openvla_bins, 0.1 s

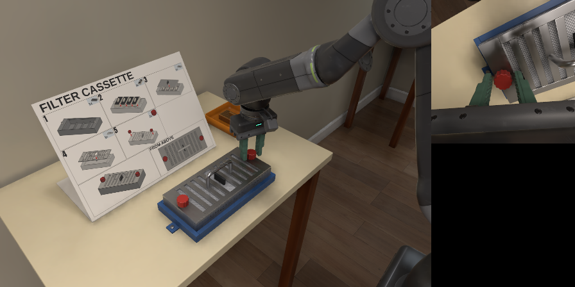R 95 25 919, 0 79 61, -90 26 -34, 35. Base. Camera 1496, 0 -80 -60

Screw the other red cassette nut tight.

128 128 128 128 126 126 36 128 128 128
